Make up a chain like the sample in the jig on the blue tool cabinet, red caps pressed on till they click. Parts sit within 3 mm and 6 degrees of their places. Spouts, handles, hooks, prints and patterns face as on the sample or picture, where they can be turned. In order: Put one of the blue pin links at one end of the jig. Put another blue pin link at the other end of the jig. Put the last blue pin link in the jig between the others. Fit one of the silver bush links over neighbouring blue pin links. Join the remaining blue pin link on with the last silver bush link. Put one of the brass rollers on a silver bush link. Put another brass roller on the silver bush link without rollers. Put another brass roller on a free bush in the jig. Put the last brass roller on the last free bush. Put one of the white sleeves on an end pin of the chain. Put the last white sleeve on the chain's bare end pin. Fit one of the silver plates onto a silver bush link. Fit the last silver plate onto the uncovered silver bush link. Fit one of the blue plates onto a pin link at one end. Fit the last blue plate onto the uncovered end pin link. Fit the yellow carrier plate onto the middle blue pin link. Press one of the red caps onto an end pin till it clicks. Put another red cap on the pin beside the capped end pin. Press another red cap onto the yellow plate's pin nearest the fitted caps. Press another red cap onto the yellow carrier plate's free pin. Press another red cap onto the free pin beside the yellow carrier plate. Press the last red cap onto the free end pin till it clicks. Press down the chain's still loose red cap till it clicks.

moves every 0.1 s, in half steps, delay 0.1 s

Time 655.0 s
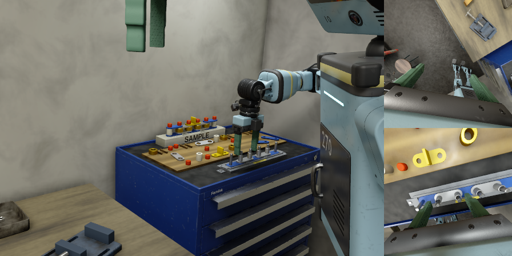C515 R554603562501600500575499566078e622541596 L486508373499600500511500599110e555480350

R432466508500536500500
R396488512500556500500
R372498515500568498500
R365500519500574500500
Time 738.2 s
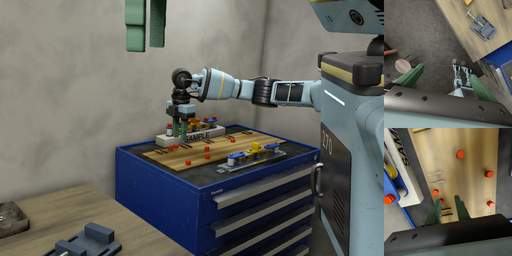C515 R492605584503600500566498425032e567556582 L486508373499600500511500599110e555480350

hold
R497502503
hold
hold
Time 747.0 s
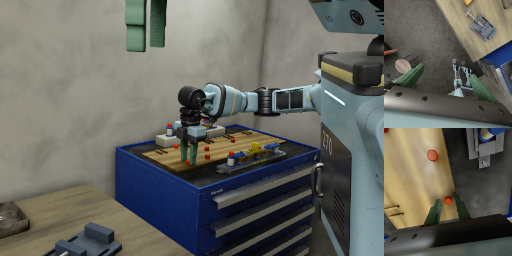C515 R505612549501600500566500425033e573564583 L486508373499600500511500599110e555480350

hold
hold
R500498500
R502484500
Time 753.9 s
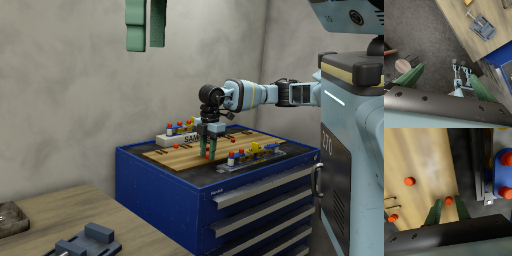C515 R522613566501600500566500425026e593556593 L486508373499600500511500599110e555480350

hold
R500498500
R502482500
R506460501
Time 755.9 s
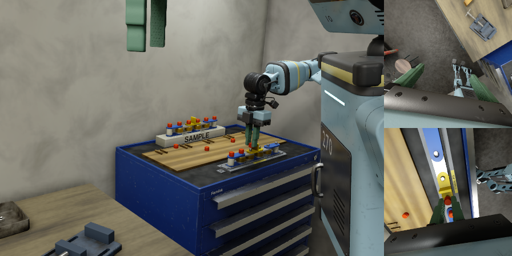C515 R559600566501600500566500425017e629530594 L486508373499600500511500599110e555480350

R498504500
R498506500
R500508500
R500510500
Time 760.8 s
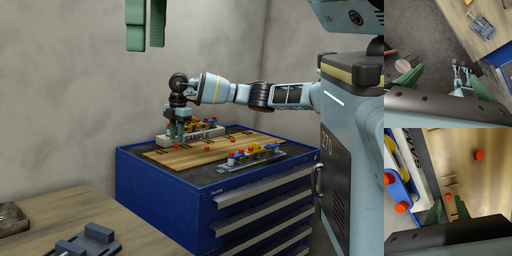C515 R493607592502600500566499425033e569559583 L486508373499600500511500599110e555480350

hold
hold
R500512498
R500522498
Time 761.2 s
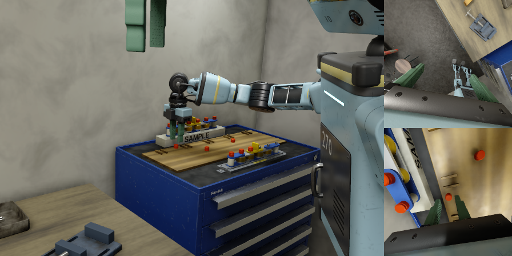C515 R493608592501600500566499425033e569559583 L486508373499600500511500599110e555480350

R500528498
R500526498
R500518500
R500510500500500500467
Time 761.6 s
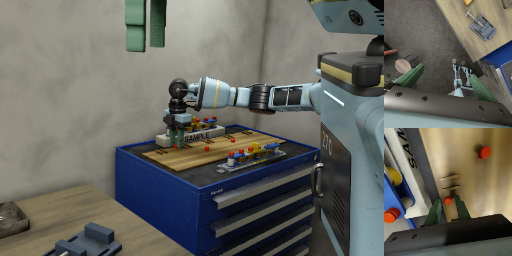C515 R493613591502600500566499425033e569561582 L486508373499600500511500599110e555480350

hold
R500502500
hold
R500496500
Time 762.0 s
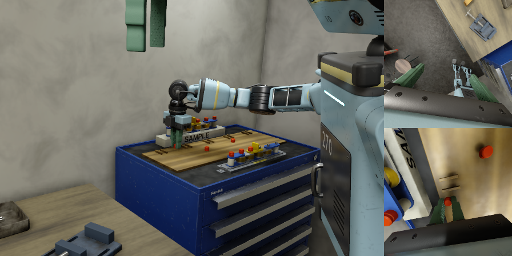C515 R493614591502600500566499425017e569561582 L486508373499600500511500599110e555480350

R500478500
R508452498
R535424492
R570410484
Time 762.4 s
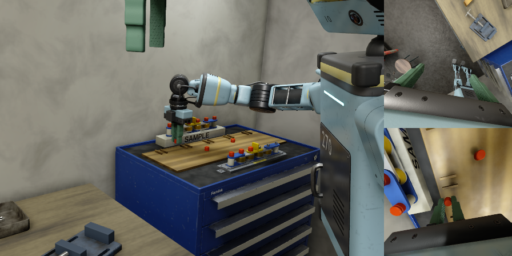C515 R495607591501600500566499425017e570560583 L486508373499600500511500599110e555480350

R601430476
R623464471
R632488469
R634498469
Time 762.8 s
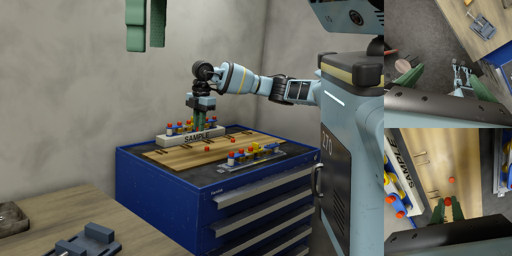C515 R520594585501600501566501425017e596551595 L486508374499600500511500599110e555480350

R638502466
R640502465
R638502466
R634504467e624404469
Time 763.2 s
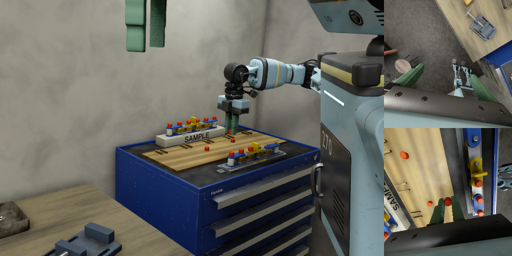C515 R546594579501600501566501425017e617538597 L486508373499600500511500599110e555480350

R611510472e601428464
R584518481
R549528489
R518530496
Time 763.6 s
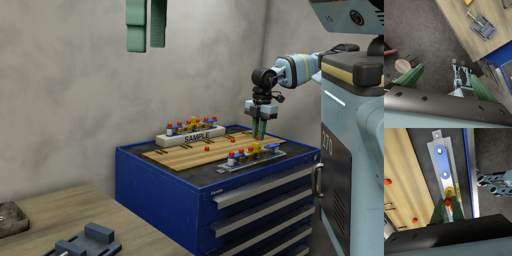C515 R568597574501600501566500425017e640520589 L486508373499600500511500599110e555480350

R502522500
hold
hold
hold
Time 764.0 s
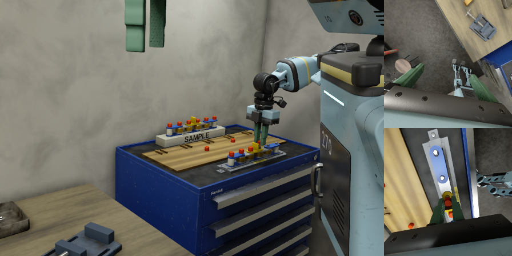C515 R569600574501600500566500425017e640521590 L486508373499600500511500599110e555480350

R500500502
R501504504
R501506504
R500508502
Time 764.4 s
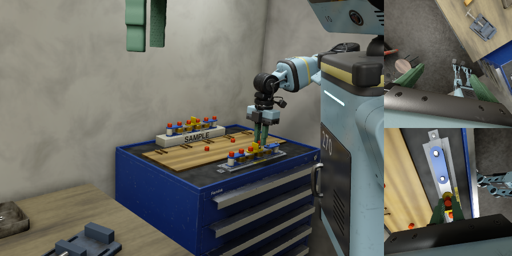C515 R569601575501600500566499425017e640521590 L486508373499600500511500599110e555480350

R500508500
R500508498
R500508498
R500508500
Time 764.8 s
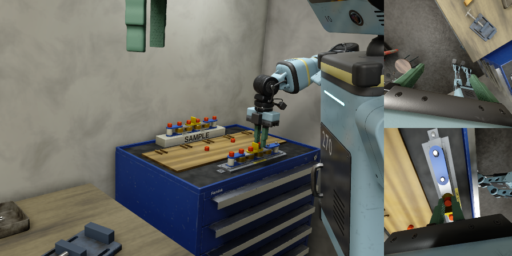C515 R569602574501600500566500425017e639521590 L486508373499600500511500599110e555480350

R500506500
R500504500
hold
hold
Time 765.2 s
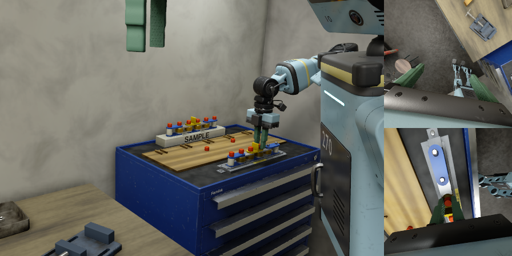C515 R569603574501600500566500425017e639521590 L486508373499600500511500599110e555480350

R500506500
R498512500
R500518500
R500522500
R500522500
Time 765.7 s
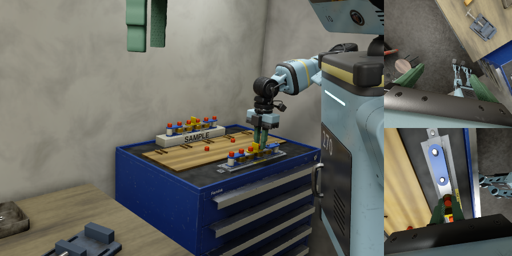C515 R569604574501600501566500425017e639521590 L486508373499600500511500599110e555480350

hold
R500510500
R500500500
R500498500
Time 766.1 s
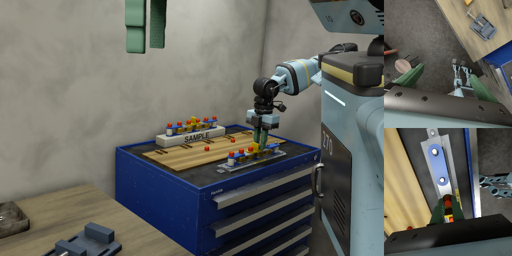C515 R569604574501600501566500425017e639521590 L486508373500600500511500599110e555480350

hold
hold
hold
R500498500500502500513
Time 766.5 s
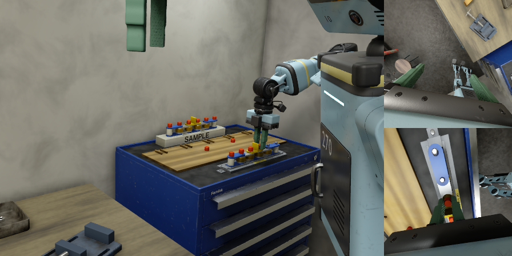C515 R569604574501600501566500425017e639521590 L486508373499600500511500599110e555480350

hold
hold
hold
R500498500
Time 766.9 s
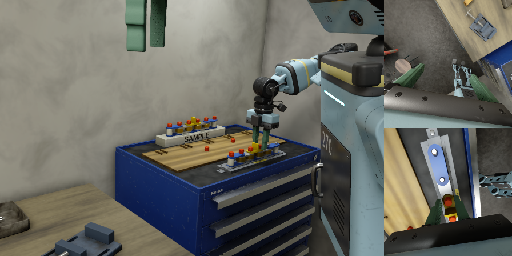C515 R569604574501600501566500425030e639521590 L486508373499600500511500599110e555480350

R500480500
R498462500
R488452503
R473454508500498500503
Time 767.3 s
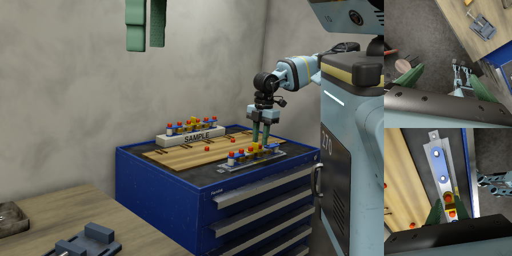C515 R568598575501600501566500425030e640520589 L486508373499600500511500599110e555480350

R439472520
R405492532
R384510539
R378522541
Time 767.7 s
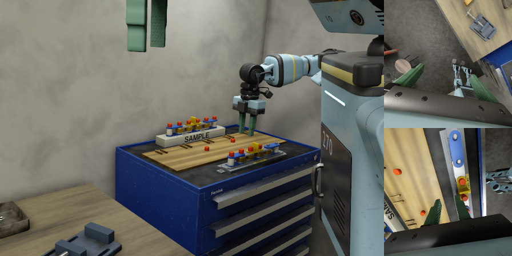C515 R553593580501600500566500425033e630527594 L486508373499600500511500599110e555480350

R380542538
R385556537
R410552529e416562491
R441536520
